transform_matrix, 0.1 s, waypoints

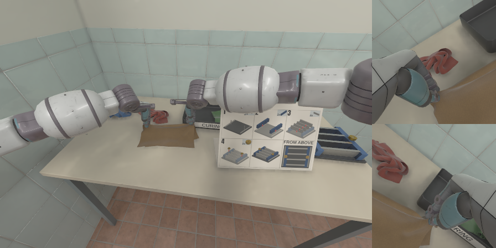R 821 43 100, 0 1 -100, 100 9 0, 0, tips 20 48 154, 35 56 153, 6 62 154. L 799 279 80, 0 0 -100, -99 -10 0, 0, tips 20 -47 154, 27 -64 155, 6 -62 155. Base. Head 6 40. Camera 211 8 588, 76 7 -64, 10 -100 0
right matrix: -0.092 0.996 0.003 0.821 0.996 0.092 0.006 0.043 0.005 0.004 -1.000 0.100; gripper: 0.000; thumb: 0.020 0.048 0.154; index: 0.035 0.056 0.153; middle: 0.006 0.062 0.154
left matrix: 0.104 -0.995 0.003 0.799 -0.995 -0.104 0.003 0.279 -0.002 -0.003 -1.000 0.080; gripper: 0.000; thumb: 0.020 -0.047 0.154; index: 0.027 -0.064 0.155; middle: 0.006 -0.062 0.155
base: 0.000 0.000 0.000
head: 0.098 0.699

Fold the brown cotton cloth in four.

right matrix: -0.121 0.993 -0.001 0.796 0.993 0.121 0.003 0.044 0.003 -0.001 -1.000 0.129; thumb: 0.025 0.079 0.142; index: 0.028 0.045 0.147; middle: 0.007 0.055 0.150
left matrix: 0.134 -0.991 -0.007 0.783 -0.991 -0.134 -0.002 0.280 0.001 0.007 -1.000 0.115; thumb: 0.025 -0.078 0.142; index: 0.029 -0.043 0.147; middle: 0.007 -0.053 0.150
head: 0.094 0.701
